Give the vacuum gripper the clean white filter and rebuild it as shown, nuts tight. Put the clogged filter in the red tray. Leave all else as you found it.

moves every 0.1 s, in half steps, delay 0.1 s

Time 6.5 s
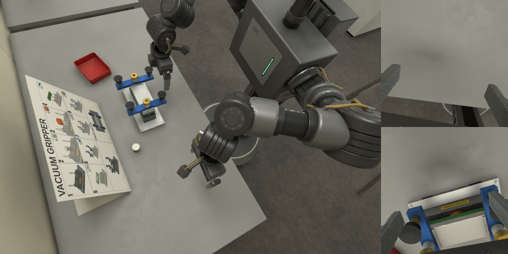C563 R493669387500600500538500407110e520572442 L529659293500600500462500593110e591581289

hold
R500496500 L500496500
R500490500e500490500 L500490500e500490500
R500478500e500478500 L500478500e500478500
R500466500e498464500 L502466502e500466498
R500456502e500456500 L502456502e500456500
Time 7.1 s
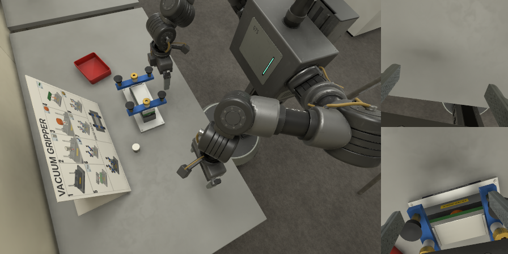C563 R493667387500600500538500407110e520570442 L529657292500600500462500593110e591579290

R500446502e502450502 L500446500e500450502
R500442500e504448502 L500442500e500448504
R500442500e504448502 L500442500e500448504
R500448500e502450500 L500446502e500450502
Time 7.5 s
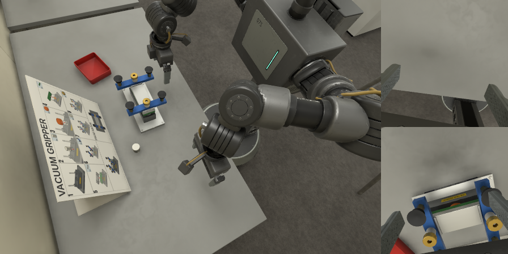C563 R493658387500600500538500407110e521561443 L529648293500600500462500593110e591570290

R502456500e500454500 L500454500e500454500
R500456500e498456500 L500456500e500456500
R500458500e498456500 L500458500e500456500
R500454500e500454500 L500454500e500454500
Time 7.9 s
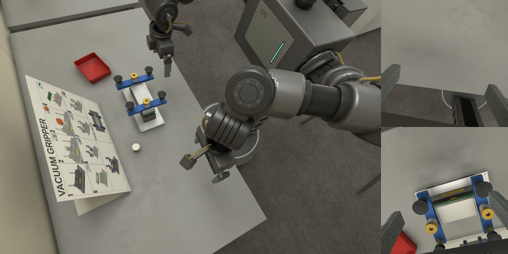C563 R493648387500600500538500407110e521552443 L529638293500600500462500593110e591561290

R502456502e500454500 L500454500e500454500
R500452502e500452500 L500452500e500454500
R500452500e500452500 L500452500e500452500
R500450500e500452500 L500452500e500452500
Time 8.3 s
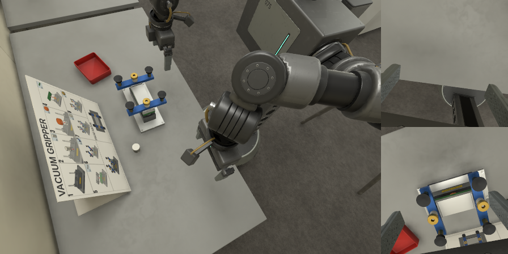C563 R493638387500600500538500407110e521541443 L529628293500600500462500593110e591550290

R500454500e500454500 L500454500e500454500
R500456500e500456500 L500456502e500456500
R500456500e500456500 L500456502e500456500
R500456500e500456500 L500456500e500456500
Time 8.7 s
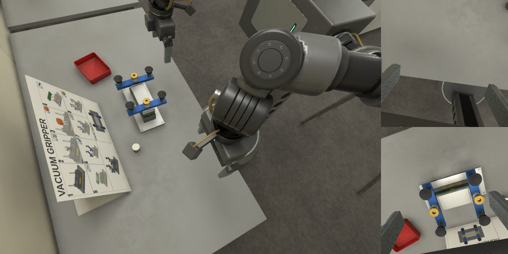C563 R493629387500600500538500407110e521532443 L529619293500600500462500593110e591541290

R500456500e500456500 L500456500e500456500
R500456500e500456500 L500456500e500456500
R500456500e500456500 L500456500e500456498
R500458502e498456500 L500458500e500456498
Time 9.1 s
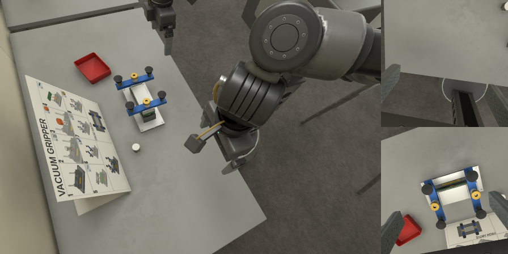C563 R493622387500600500538500407110e521526443 L529612293500600500462500593110e591535290

R500462502e496458498 L500462500e500458496
R500472500e494464498 L500472502e500464496
R500484500 L500484502
L502494500
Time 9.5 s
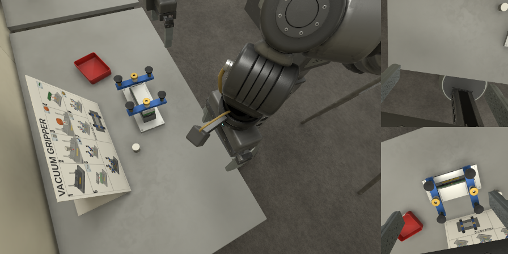C563 R493614387500600500538500407110e520517442 L529604293500600500462500593110e591526289

hold
hold
hold
hold
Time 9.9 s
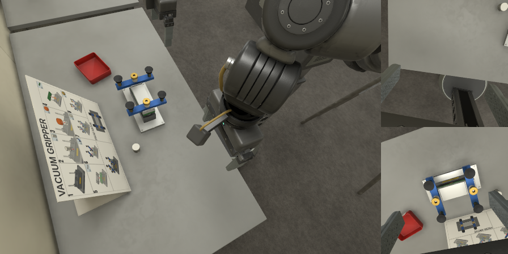C563 R493614387500600500538500407110e520517442 L529604292500600500462500593110e591526289

B502500504
B508500516
B518501534
R500502494 L498502494 B526501551
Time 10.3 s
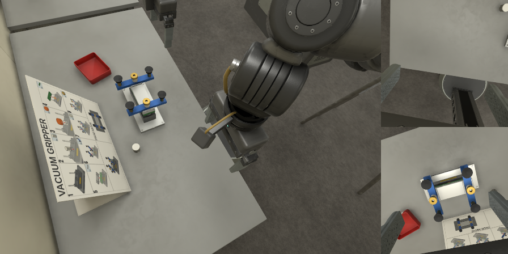C563 R492614381500600500542500409110e516517437 L533603288500600500458500591110e594526287

R497504488 L497506488 B532502561
B536502568
R500500494 B536502569
B533502563
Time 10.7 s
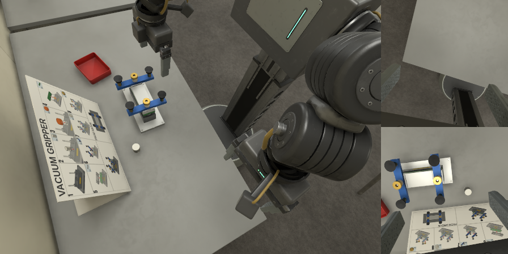C563 R489614353500600500556500417110e506517418 L544604269500600500444500583110e604526280

B528501554
B521501540
R500498506 B512500522
L498496506
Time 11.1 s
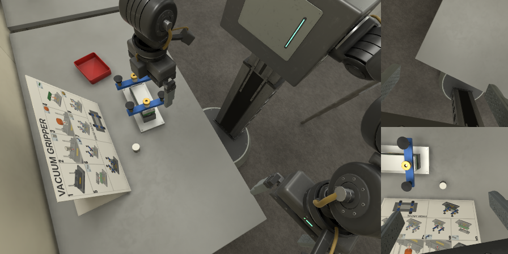C563 R491614330500600501567500426110e497517392 L557604254500600500433500574110e617526274

R499496510 L498496508
hold
R500498504
hold
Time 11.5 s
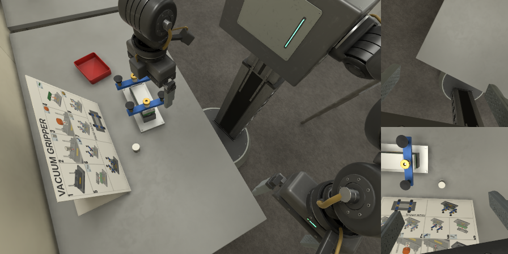C563 R491614332500600500567500426110e497517393 L557604256500600500433500574110e616526274

hold
hold
hold
hold
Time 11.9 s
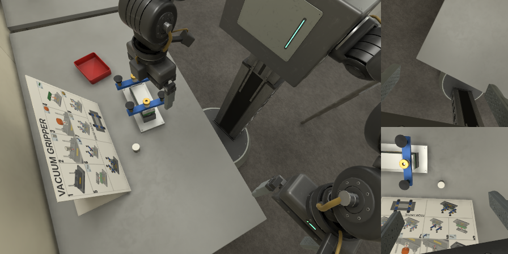C563 R491614331500600500567500426110e497517393 L557604255500600500433500574110e616526274

R498506506500522500460
R496514508500550500460
R495526512500582500460
R495532518500604500460e448532509
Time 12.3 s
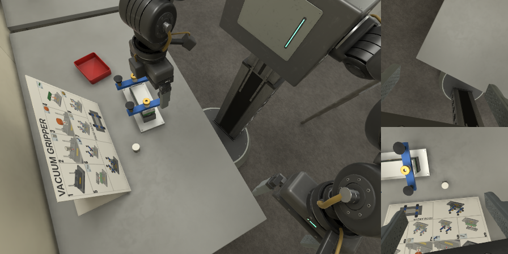C563 R490616332500600500544500410086e494519393 L557604255500600500433500574110e616526274

R493536522500616500460e439542511
R491536524500622500473
R491536524500622500500
R493534522500622500500
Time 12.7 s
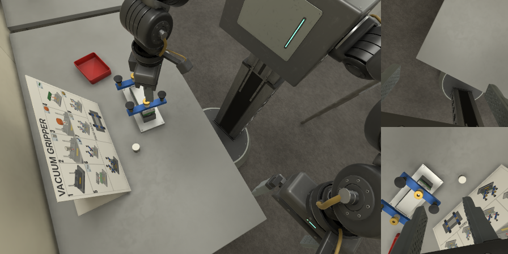C563 R489622336500600500477500403044e485525395 L557604255500600500433500574110e616526274

R495536520500622500500
R493534520500620500500
R493536522500622500500
R491536522500622500500e466536510
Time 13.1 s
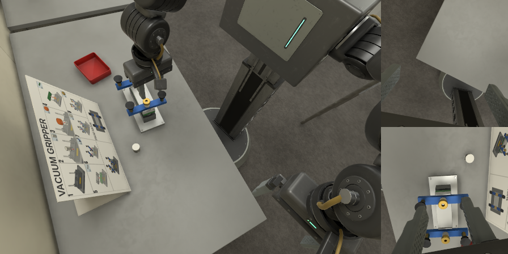C563 R488629340500600500414500449044e477533397 L557604255500600500433500574110e616526274

R491536522500622500500e470534510
R493536522500622500500
R495534520500622500500
R493536520500622500500
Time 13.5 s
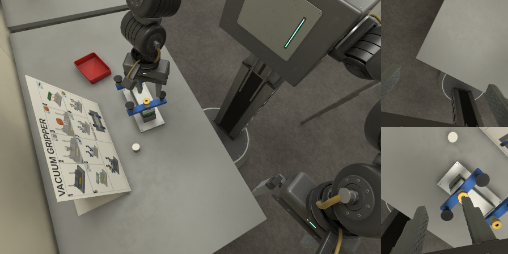C563 R486636344500600500404500527044e470540399 L557604255500600500433500574110e616526274

R493536520500622500500
R491536522500622500500e475540511
R493536522500622500500e481530511
R493534522500622500500e484526509
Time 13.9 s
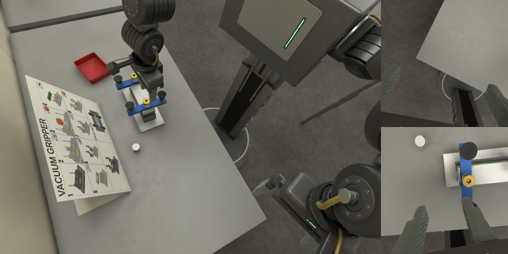C563 R485644349500600500463500593044e464550402 L557604255500600500433500574110e616526274

R493536522502622500500e484526509
R491536522502624500500
R493536522500624500500
R493534520500622500500
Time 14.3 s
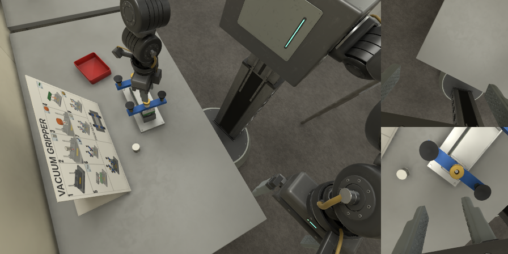C563 R483651353500600500542500591044e460556404 L557604255500600500433500574110e616526274

R493536522500622500500e481538515
R493536522500620500500e483536515
R493536522500622500500e485536515
R493534520500620500500
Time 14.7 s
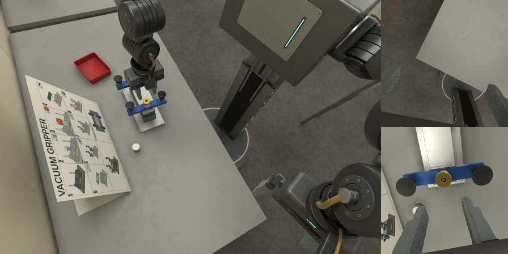C563 R482658357500600500594500533044e456564407 L557604255500600500433500574110e616526274

R493532520500610500500
R493526516500594500500
R497522512500570500500
R498514508500548500500
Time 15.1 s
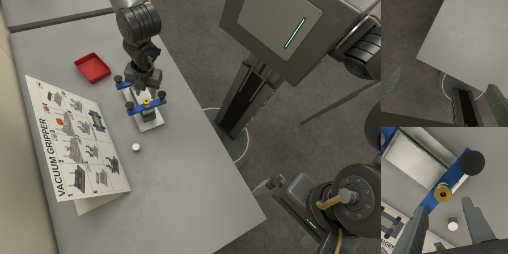C563 R481663360500600500595500469044e454570409 L557604255500600500433500574110e616526274

R500506504500524500500
R500500502500510500500
hold
hold
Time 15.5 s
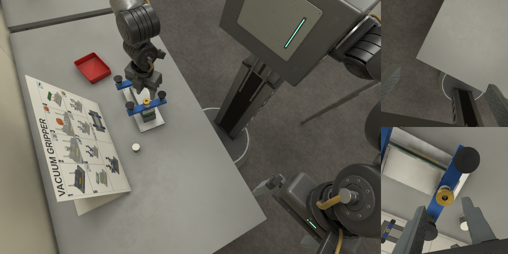C563 R481664361500600500591500459044e454572410 L557604255500600500433500574110e616526274

R500520498
R500540498e501522490
R500552498
R498544498
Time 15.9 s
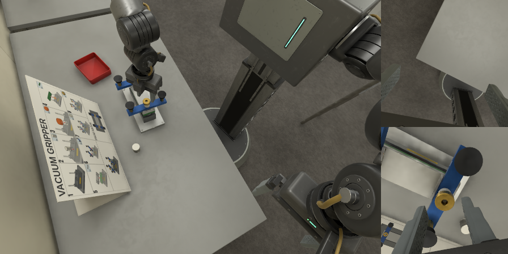C563 R481669361500600500591500459044e454574409 L557604255500600500433500574110e616526274

R500538500
R500528500
R500518500
hold
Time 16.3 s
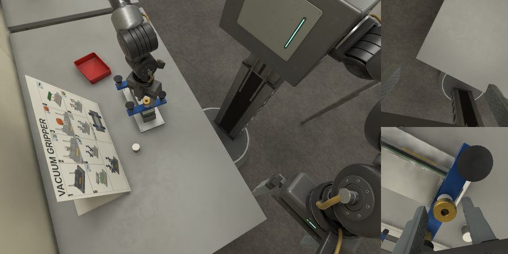C563 R480676360500600500591500459044e454580408 L557604255500600500433500574110e616526274

hold
hold
R502500500500496500474
R500500502500486500500
R500500502500452500500
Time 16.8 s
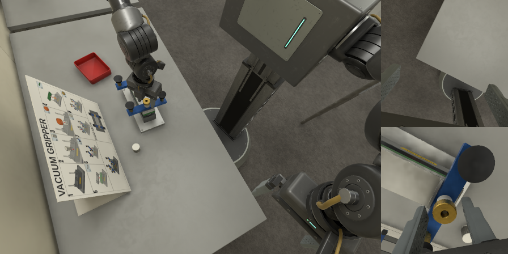C563 R480676360500600500592500461044e454580408 L557604255500600500433500574110e616526274

R500498500500412500500e504484494
R500498500500384500500
R500498500500374500500
R500498500500374500500e506478492
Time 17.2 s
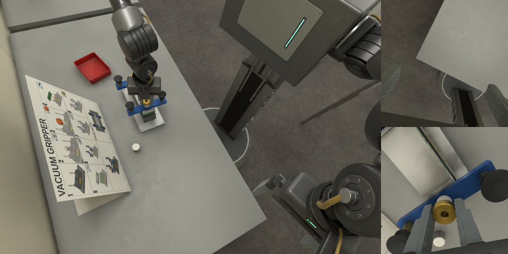C563 R480676360500600500599500517027e454578407 L557604255500600500433500574110e616526274

R500498500500374500500
R500498500500372500500
R500498500500372500500e507480490
R500498500500372500500
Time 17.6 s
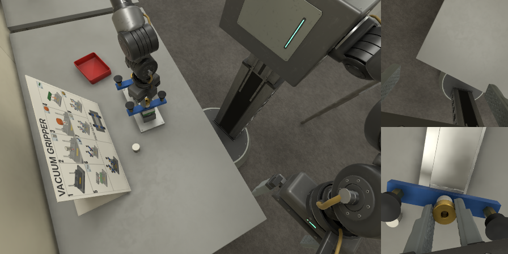C563 R480676360500600500552500585026e455574406 L557604255500600500433500574110e616526274

R500498500500374500500
R502498500500374500500e509478487
R502498500500372500500
R502498500500370500500e502492498
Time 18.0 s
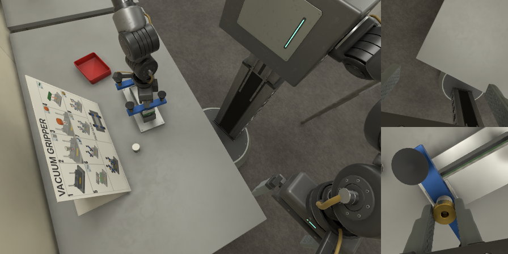C563 R480676360500600500472500596026e457571404 L557604255500600500433500574110e616526274

R502498500500372500500
R500498502500372500500
R500498502500372500500e500498500
R500498502500372500500
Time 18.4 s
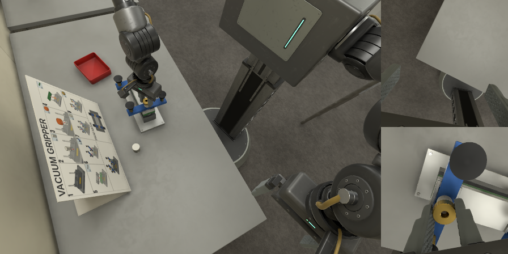C563 R480676360500600500405500533026e457569403 L557604255500600500433500574110e616526274

R500498502500372500500
R500498502500372500500e502500498
R500498502500374500500e496508506
R500498502500372500500
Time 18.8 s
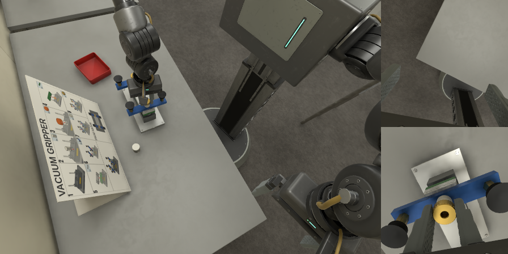C563 R480676360500600500408500461026e457568403 L557604255500600500433500574110e616526273

R500498502500372500500
R500498500500374500500e500500500
R500498500500372500500
R500498500500372500500
